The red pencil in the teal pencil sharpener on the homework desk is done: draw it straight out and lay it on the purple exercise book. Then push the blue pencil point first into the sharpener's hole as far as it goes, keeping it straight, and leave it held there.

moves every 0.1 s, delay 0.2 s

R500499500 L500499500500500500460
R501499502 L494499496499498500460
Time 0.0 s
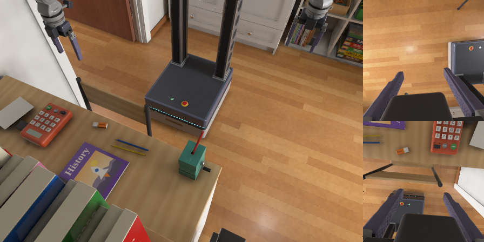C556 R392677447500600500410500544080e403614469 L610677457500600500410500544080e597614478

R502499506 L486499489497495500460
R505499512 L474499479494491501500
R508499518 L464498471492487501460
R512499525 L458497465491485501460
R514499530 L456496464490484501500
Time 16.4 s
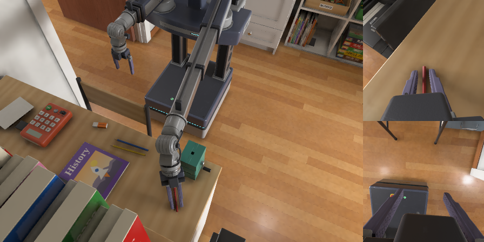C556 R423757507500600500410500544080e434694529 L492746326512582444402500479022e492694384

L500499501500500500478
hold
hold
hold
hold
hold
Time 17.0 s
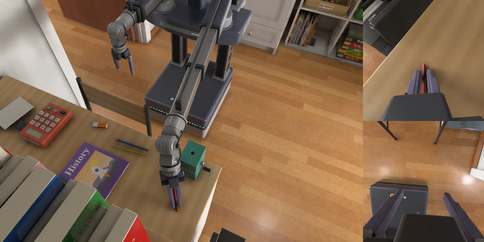C556 R423757507500600500410500544080e434694529 L492746326512583445402500479007e492694384

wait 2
R500497500 L500497500
R500490500e500491500 L500490500e500491500
R500482500e500483500 L500482501e500483500
R500477501e500478500 L500476501e500478500
R500479501e500480500 L500478501e500480500
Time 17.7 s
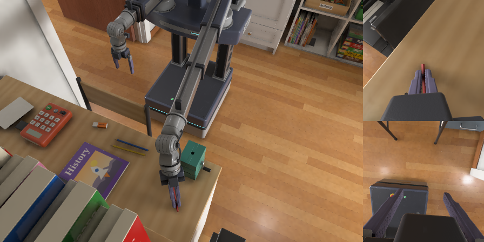C556 R423754507500600500410500544080e434691529 L492743326512583445402500479007e492691384

R500486501e500487500 L500485500e500487500
hold
hold
hold
L491498503500504500500
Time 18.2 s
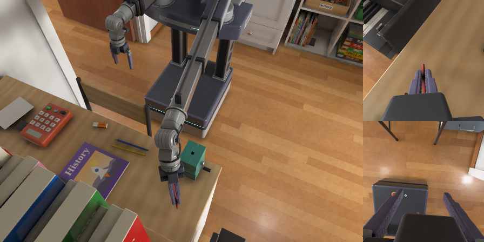C556 R423748507500600500410500544080e434685529 L492737326512583445402500479007e492685384

L480498506499508500500
L466497510498513500500
L458496513498517500500
L452496515498519500500
L452495514498520500500
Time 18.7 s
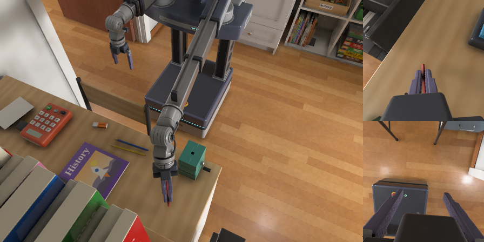C556 R423748507500600500410500544080e434685529 L482737329505582443400500492007e489685387

L452495514498520501500
L452495515497520501500
L452495515498519501500
L452496515498519501500
L453496515498519501500
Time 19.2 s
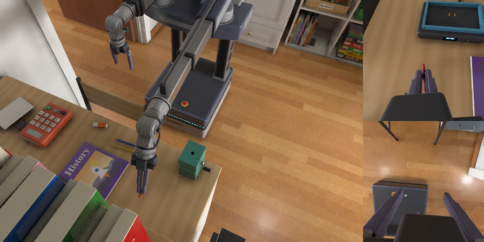C556 R423748507500600500410500544080e434685529 L455735337482579442404500530007e476685396

L452495516498520501500
L451495516498520501500
L453495516498519502500
L452495516498519502500
L453495516499519502500
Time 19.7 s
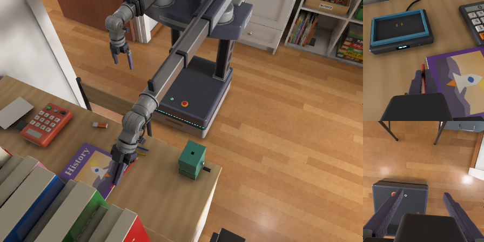C556 R423748507500600500410500544080e434685529 L430734345462577449420500560007e466685399

L453496516499520502500
L453496517499520502500
L455495517499519502500
L459495515499517502500
L469496512499513502500
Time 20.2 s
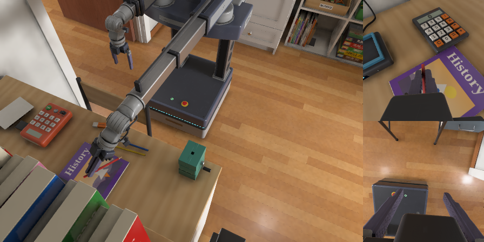C556 R423748507500600500410500544080e434685529 L409732352446575461442500581007e456685398

L480497507499508501500
L491498504500504501500
hold
hold
hold
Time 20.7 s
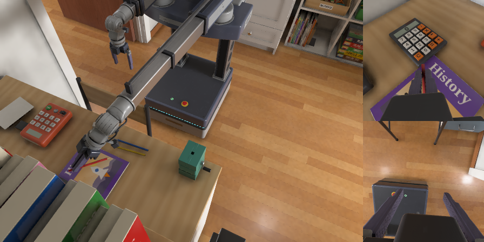C556 R423748507500600500410500544080e434685529 L397731356439573470456500590007e448685396

R501501500 L501501500
R501508500e500509500 L501507500e500509501
R500517500e500517500 L500516500e499517501
R500524500e500523500 L500524501e498523500
R500526500e500524500 L500526501e498524500
R500523501e500523500 L500523501e500523501
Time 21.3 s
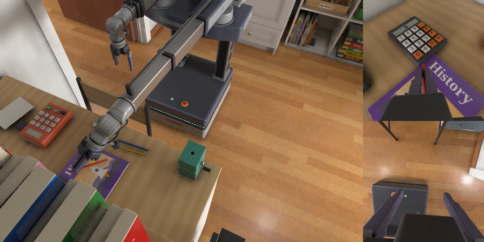C556 R423751507500600500410500544080e434689529 L397735356439573470456500590007e449689396

R500517501e500518500 L500516500e500518501
hold
hold
hold
hold
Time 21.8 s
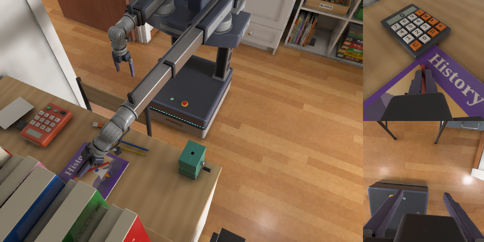C556 R423761507500600500410500544080e434698529 L397744356438573470456500590007e448698396

L501499501500500500510
hold
hold
L500499500
hold
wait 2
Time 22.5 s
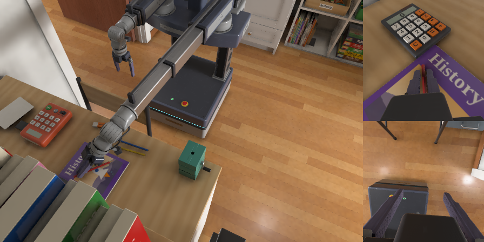C556 R423761507500600500410500544080e434698529 L397744356439573470456500590016e449698396

L500495501498500502500
L501489501497500506500
L504483503499498510500
R501499500 L509481505502496513500
L513484507507494513500
L514490508512492511500
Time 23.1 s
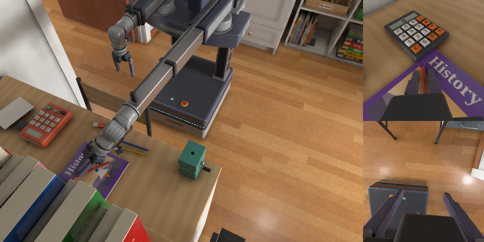C556 R423761507500600500410500544080e434698529 L398740357433567468455497589017e454698399

L513494509515492509500
L514496508517492508500
L514497508517492508500
L513498508517492507500
L513498509518492506500
